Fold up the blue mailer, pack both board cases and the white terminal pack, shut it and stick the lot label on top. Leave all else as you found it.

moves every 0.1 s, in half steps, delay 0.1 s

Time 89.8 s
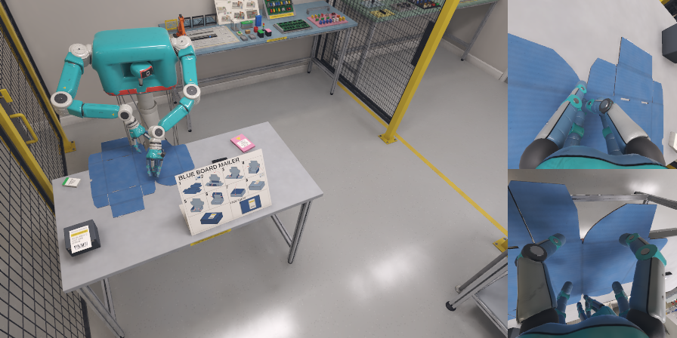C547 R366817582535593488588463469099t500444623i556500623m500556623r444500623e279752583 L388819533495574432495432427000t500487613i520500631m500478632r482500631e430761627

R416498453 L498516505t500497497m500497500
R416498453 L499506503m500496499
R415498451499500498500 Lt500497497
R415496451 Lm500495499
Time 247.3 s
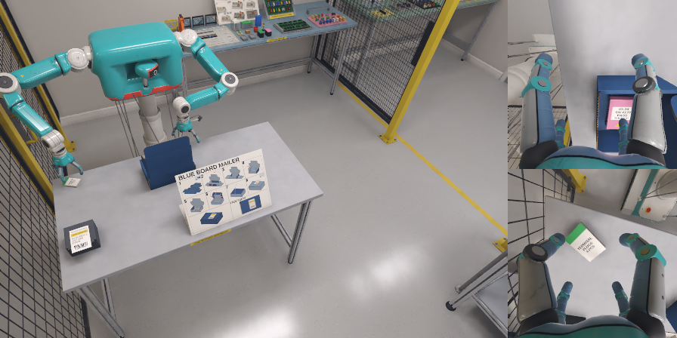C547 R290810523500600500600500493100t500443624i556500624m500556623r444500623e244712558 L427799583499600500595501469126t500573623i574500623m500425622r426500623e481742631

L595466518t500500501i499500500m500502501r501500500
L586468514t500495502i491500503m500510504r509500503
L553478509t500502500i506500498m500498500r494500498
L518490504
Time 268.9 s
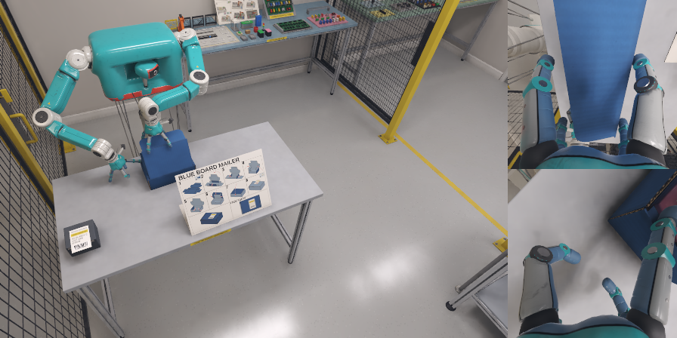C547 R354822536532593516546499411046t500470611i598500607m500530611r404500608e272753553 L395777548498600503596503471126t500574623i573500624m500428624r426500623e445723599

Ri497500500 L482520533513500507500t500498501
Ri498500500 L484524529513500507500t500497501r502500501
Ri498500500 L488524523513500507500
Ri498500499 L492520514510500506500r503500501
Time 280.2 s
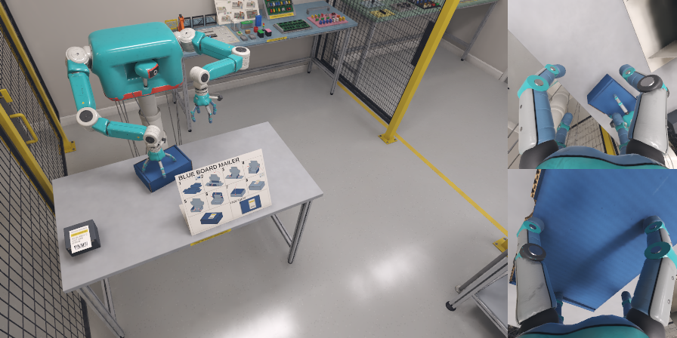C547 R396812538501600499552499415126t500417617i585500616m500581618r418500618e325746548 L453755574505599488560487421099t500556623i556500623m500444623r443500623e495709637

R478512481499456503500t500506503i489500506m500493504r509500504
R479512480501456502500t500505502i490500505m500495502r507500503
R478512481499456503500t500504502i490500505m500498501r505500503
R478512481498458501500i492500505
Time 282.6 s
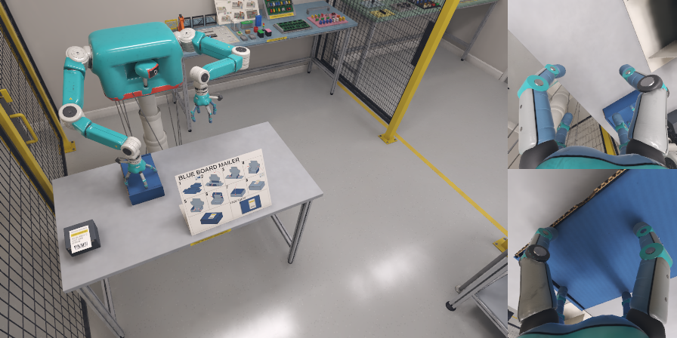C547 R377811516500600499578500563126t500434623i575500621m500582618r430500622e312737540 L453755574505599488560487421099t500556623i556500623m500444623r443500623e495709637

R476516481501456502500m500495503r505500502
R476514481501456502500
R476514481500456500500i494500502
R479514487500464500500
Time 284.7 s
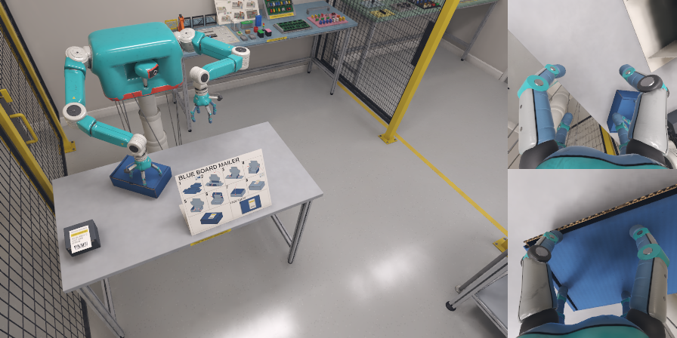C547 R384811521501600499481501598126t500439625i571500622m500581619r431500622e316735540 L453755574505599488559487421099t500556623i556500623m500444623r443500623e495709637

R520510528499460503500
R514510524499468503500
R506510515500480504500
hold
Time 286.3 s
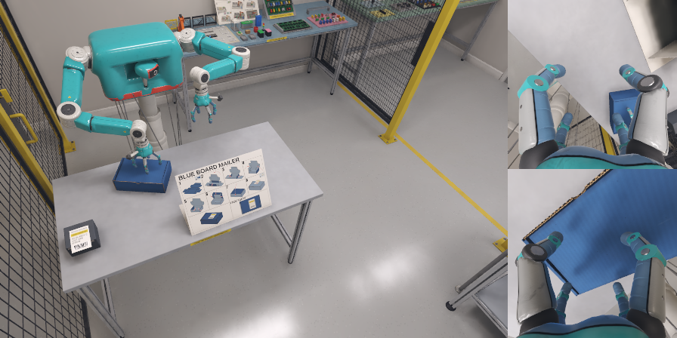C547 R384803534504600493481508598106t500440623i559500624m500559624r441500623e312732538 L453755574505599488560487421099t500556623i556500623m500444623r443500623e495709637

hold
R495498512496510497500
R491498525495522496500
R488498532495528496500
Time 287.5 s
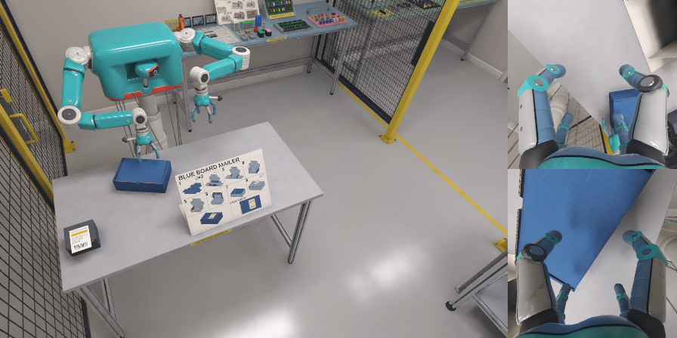C547 R379803552504597478536519591110t500438623i561500623m500562623r439500623e309740541 L453755574505599488560487421099t500556623i556500623m500444623r443500623e495709637

R496500546490534494500
R499500547490536494500
R500502546492536493500
R502506540493536495500
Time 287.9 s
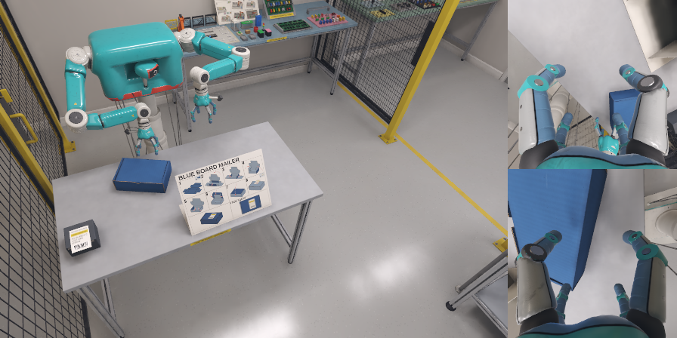C547 R379803562502596471559523578110t500438623i561500623m500562623r439500623e312746544 L453755574505599488560487421099t500556623i556500623m500444623r443500623e495709637

R503514533491534496500
R501540522494524497500
R499566514496512497500
R497572499
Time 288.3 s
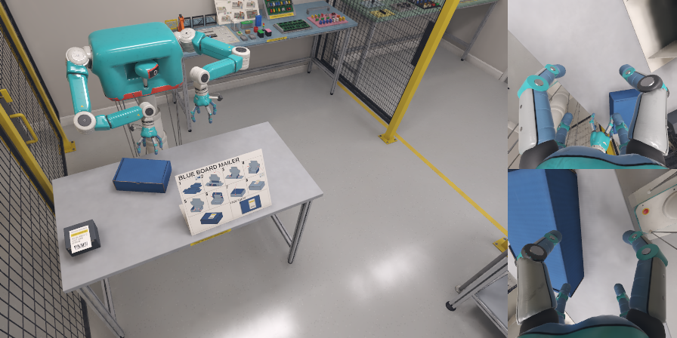C547 R379810568498594466574524562110t500438623i561500623m500562623r439500623e317753550 L453755574505599488560487421099t500556623i556500623m500444623r443500623e495709637

R498560488
R498536488
hold
hold
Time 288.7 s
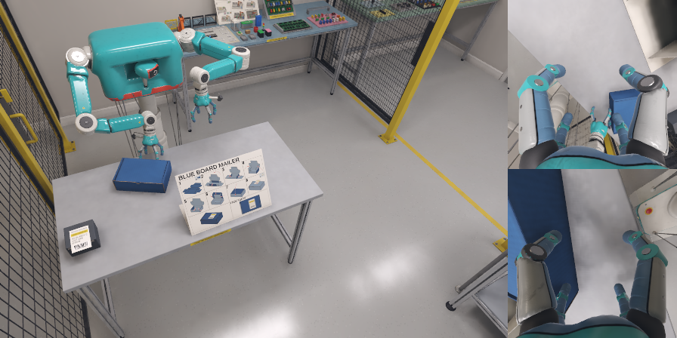C547 R379821566498594466575525562110t500438623i561500623m500562623r439500623e316758553 L453755574505599488560487421099t500556623i556500623m500444623r443500623e495709637

hold
R493496492500498500500
R488498479500494500500
R483498454500488500500
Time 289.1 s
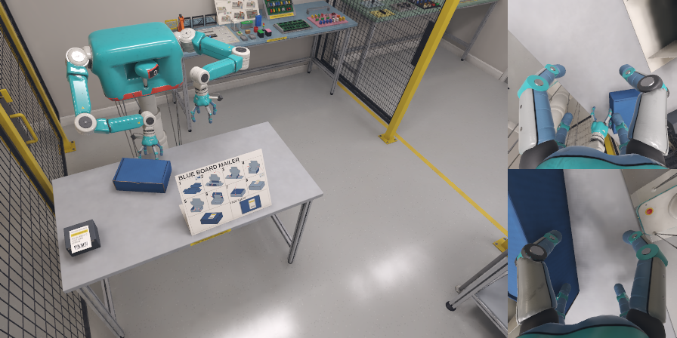C547 R378821564498594466574524563110t500438623i561500623m500562623r439500623e315757553 L453755574505599488560487421099t500556623i556500623m500444623r443500623e495709637

R482496432500484500500
R482496419500484500500
R483496418500484500500
R488496417500486500500
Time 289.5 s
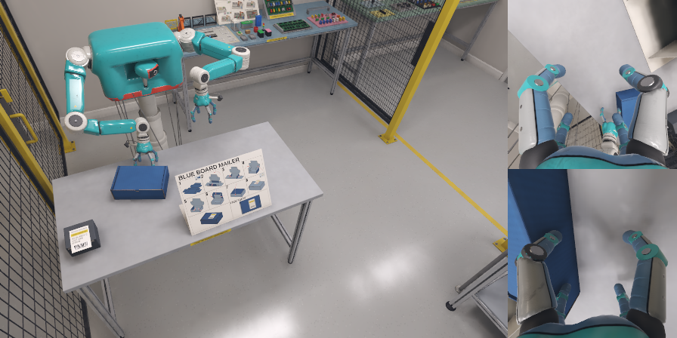C547 R374821550502594466567524571110t500439623i561500623m500562623r439500623e308752547 L453755574505599488560487421099t500556623i556500623m500444623r443500623e495709637

R494496416500488500500
R497496417500488500500
R500496415500488500500
R501496417500490500500
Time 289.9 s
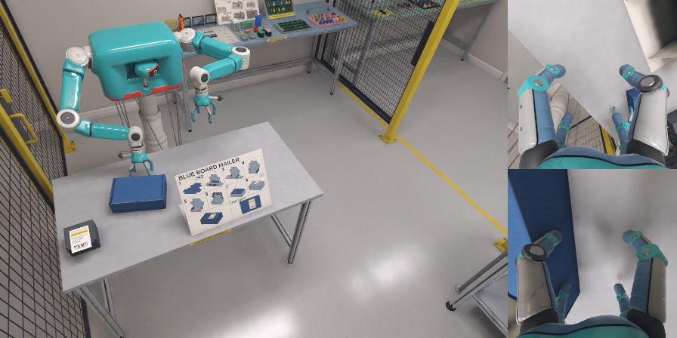C547 R373821532505594466559524577110t500439623i561500623m500562623r439500623e303746543 L453755574505599488560487421099t500556623i556500623m500444623r443500623e495709637

R504496417500490500500
R504496417500490500500
R507496418500492500500
R509496422499492498500r499500500
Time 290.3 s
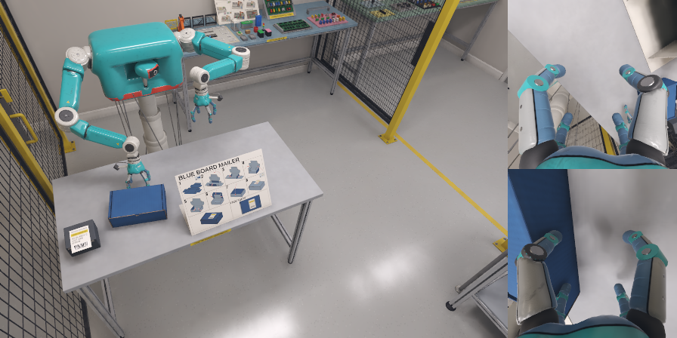C547 R374821514507594467553524581110t500439623i561500623m500562623r439500623e304742541 L453755574505599488560487421099t500556623i556500623m500444623r443500623e495709637

R512496427499492498500
R511496434500492500500
R510496440500494500500
R510496444500494500500
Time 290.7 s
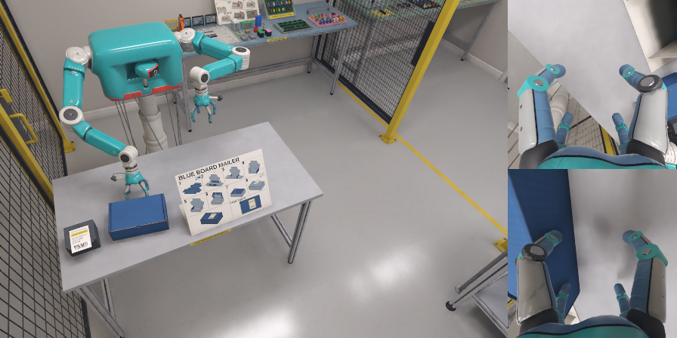C547 R377821498510594468549524584110t500439623i561500623m500562623r438500623e310740541 L453755574505599488560487421099t500556623i556500623m500444623r443500623e495709637

R509496447497494499500
R505496468
hold
R500496500500500500500
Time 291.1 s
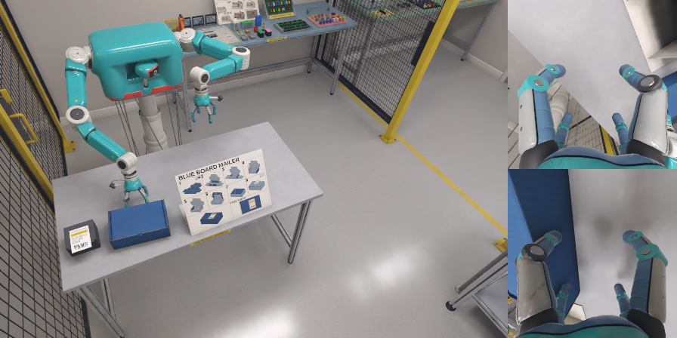C547 R378821489511594467546524585110t500439623i561500623m500562623r438500623e317740542 L453755574505599488560487421099t500556623i556500623m500444623r443500623e495709637

hold
hold
R486466524503500501500t500504500i496500500m500495500r504500500 L498498492498510497500t500493500i496500500m500504500r505500500
R474434547508500502500t500505500r505500500e430454470 L494498485496518493500t500486500i488500500m500512500r513500500
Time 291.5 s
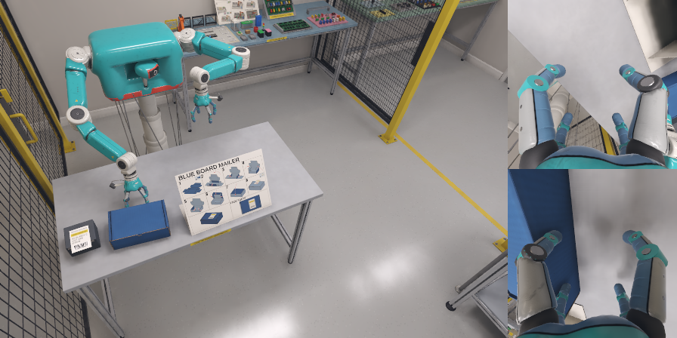C547 R378820490511594468546524585110t500438623i561500623m500562623r438500623e317740542 L453755574505599488559487420099t500556623i556500623m500444623r443500623e495709637

R472416552508500502500t500503500i499500500m500499500r502500500 L489498481496522493500i488500500m500512500
R483412551508498502500t500514501i479500501m500479501r521500501 L491498480496524493500i488500500m500512500r513500500
R492410551508498502500t500500499i498500500m500499500r502500500 L495500480495524491500i488500500m500512500r512500500
R494408551506498503500t500507500i485500500m500484500r516500500 L495498480495522491500t500498500i488500500m500512500r512500500
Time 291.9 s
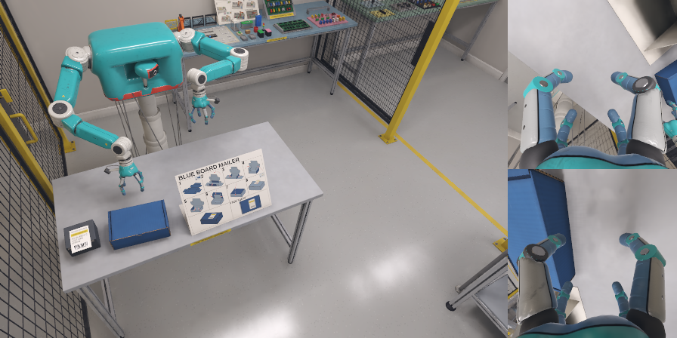C547 R374803500510596473545520587091t500448624i552500624m500552624r449500624e304730537 L452755569508598484544482412073t500543623i544500623m500456623r457500623e493709634

R493410550506498503500t500494499i508500499m500508499r492500499 L492498482498522492500t500496500i488500500m500512500r512500500
R493410550508498502500 L492498482497522490500t500489500i488500500m500512500r512500500
R493410550508498502500 L494500481495522491500t500488500i490500500m500511500r510500500
R494410551508498502500 L494498481496524493500t500488500i495500500m500505500r505500500
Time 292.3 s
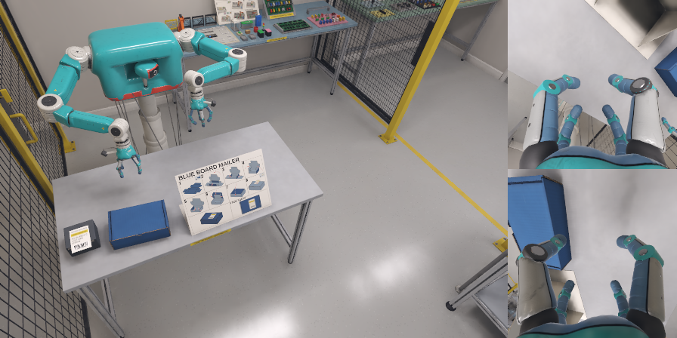C547 R373784510509597478543516589096t500444623i554500624m500554623r446500624e298721534 L450755564512597480527477407053t500536623i530500623m500470623r470500623e491709631

R494410551508498502500 L494498481496524493500t500494500i496500500m500504500r504500500
R495412549506498503500 L494498481495522491500t500494500r502500500
R495410549506498503500 L494500481495522491500t500494498i490500497m500510497r510500497
R494410551508498502500 L492498482496522493500t500497500i499500500m500501500r501500500
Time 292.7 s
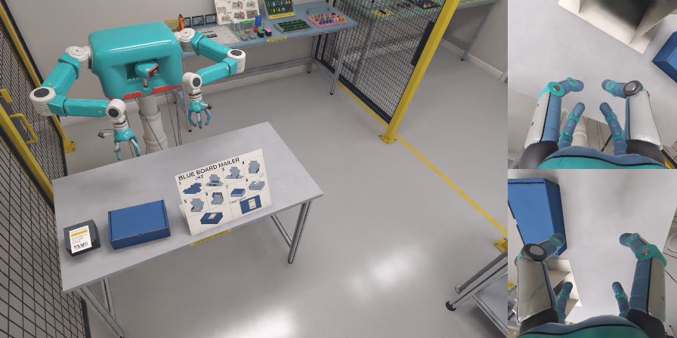C547 R372766521507598482542513590100t500443623i557500623m500557623r444500623e296711533 L449756560514596475510474404039t500527623i525500623m500475623r475500623e489709628

R494412551507498501500e503450501 L494498481496522493500
R494418547505498502500 L495498482496522493500
R497448531 L497498490497514495500
R500480512503500501500
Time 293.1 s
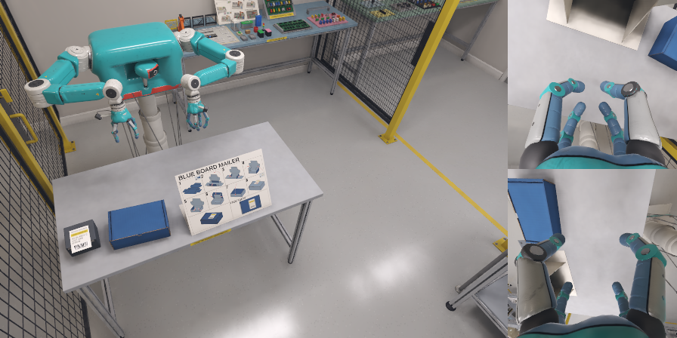C547 R371748530506599487540510591100t500443623i557500623m500557623r443500623e295701533 L448756555514594470493471405035t500524623i524500623m500476623r476500623e488708626

L498498501
hold
R499498503 B499500501
B494500508
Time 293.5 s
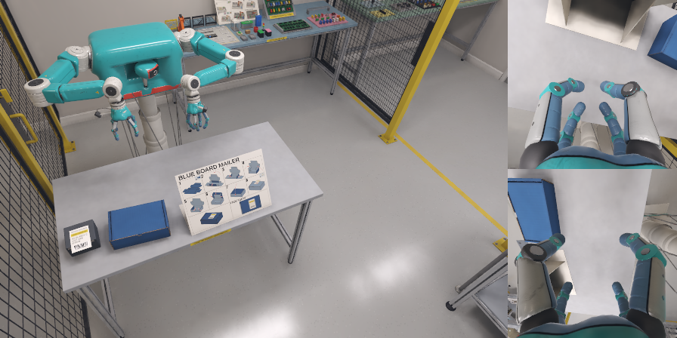C547 R371748531506599488541509591100t500443623i557500623m500557623r443500623e295700533 L448756555514594470492471405036t500524623i524500623m500476623r476500623e488708626

B485500522
L498496508 B475499538
B466500552
R499494507 L499494510 B459501563
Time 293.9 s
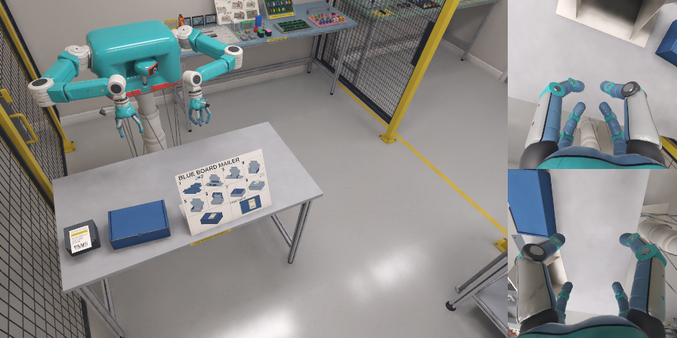C547 R375748538507599488534509594100t500443623i557500623m500557623r443500623e298700535 L450756568516594471499471404036t500525623i524500623m500476623r476500623e485708638

B454501576
B452502585
R501498502 L503498501 B452503589
R501498502 L501498502 B455504590
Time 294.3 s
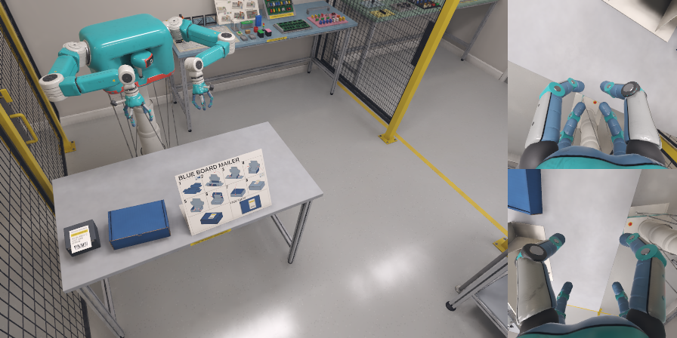C547 R381747558509599489519509598100t500443623i557500623m500557623r443500623e306700543 L450756600521594474514471405036t500524623i524500623m500476623r476500623e475708673

B462506584
B470507574
B481509561
L503500496 B492510546
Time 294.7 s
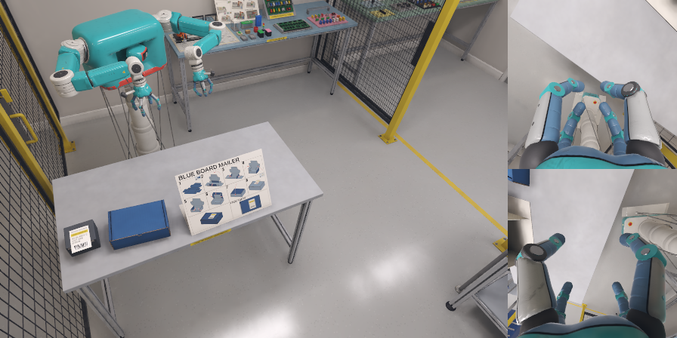C547 R385747576510599491505509599100t500443623i557500623m500557623r443500623e314700550 L448756627524594477527471408036t500524623i524500623m500476623r476500623e461708705

R503500496 L503500496 B499510533
R501500497 L503500496 B503511523
B504512524
B505513525
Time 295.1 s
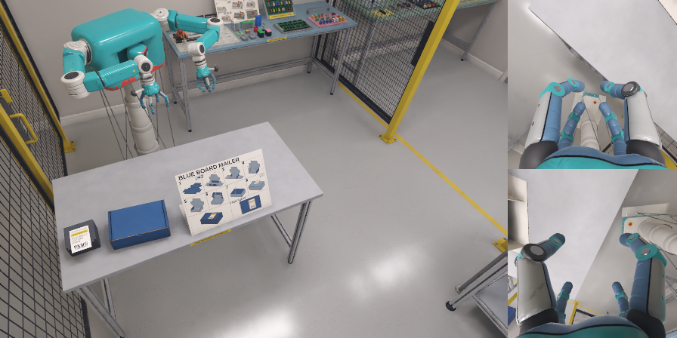C547 R394748581511599492495509599100t500443623i557500623m500557623r443500623e324700549 L452756637526594480536471411036t500524623i524500623m500476623r476500623e456708718

R497496502 L497496502 B506514532
B508515539
B508516544
R503498501 B509518547
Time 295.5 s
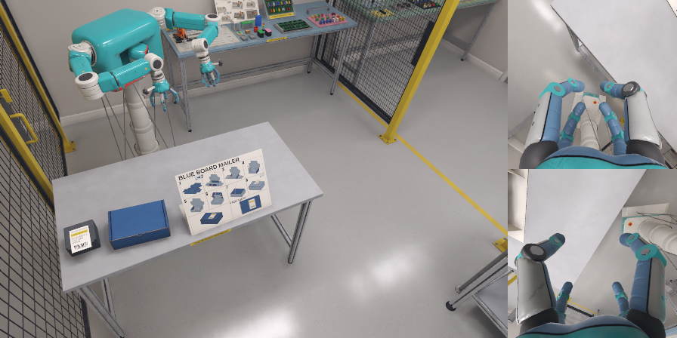C547 R407747587512599493483509598100t500443623i557500623m500557623r443500623e340700548 L458756651529594483547471416036t500524623i524500623m500476623r476500623e452708729

L498498501 B509520552
B510522554
L501498502 B510524555
B511527557
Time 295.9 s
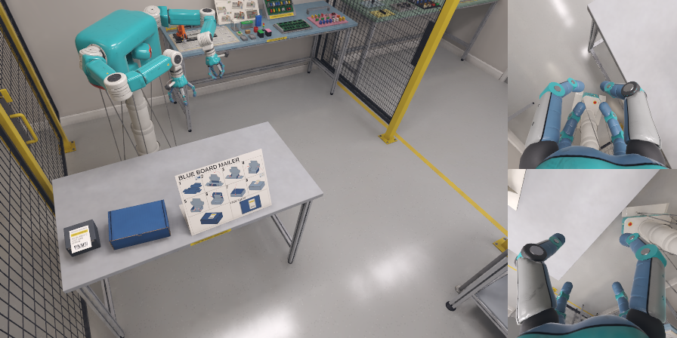C547 R427747601513599496463509593100t500443623i557500623m500557623r443500623e369700549 L464756674532594489563471428036t500524623i524500623m500476623r476500623e443708749

B511529558
B510531559
R499498503 B510534561
B510537560
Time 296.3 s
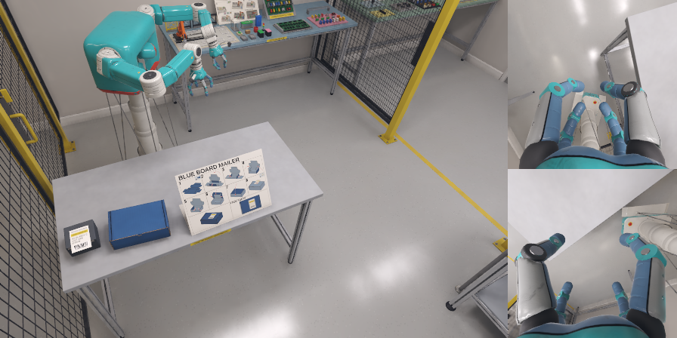C547 R447747622514599499442509581100t500443623i557500623m500557623r443500623e403700557 L466756701533594497578471445036t500524623i524500623m500476623r476500623e427708769

L501498502 B510540560
B509542560
L498498501 B509545557
B508548552
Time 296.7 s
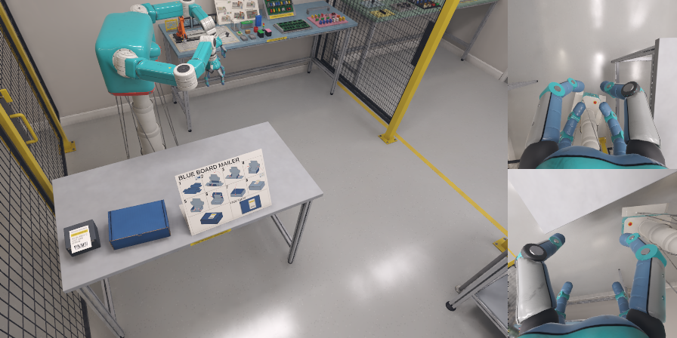C547 R463747647514599502425509565100t500443623i557500623m500557623r443500623e435700573 L462756728533594505589471465036t500524623i524500623m500476623r476500623e408708785

B507550548
B506553544
B506556538
B505558532
